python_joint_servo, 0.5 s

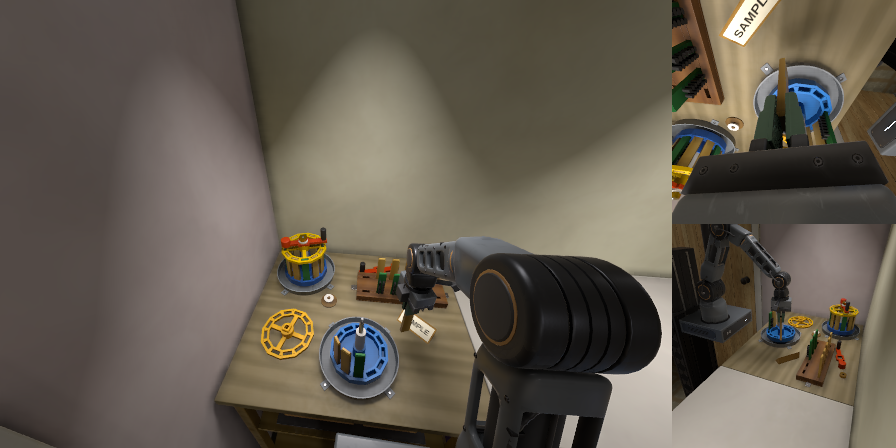R joints -3 16 117 0 47 -105, 454 22 191, 1 -1 -100, -95 -32 0, 8. Torso joints 545. Base. Camera 27 177 769, 80 10 -59, 12 -99 0
arm.servo_j([-0.059, 0.279, 2.034, -0.009, 0.822, -1.837])
arm.gripper.move(0.008)
torso.move(0.545)
base.move(0.000, 0.000, 0.000)

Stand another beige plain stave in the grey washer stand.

arm.servo_j([-0.327, 0.076, 2.322, -0.003, 0.740, -1.740])
arm.gripper.move(0.000)
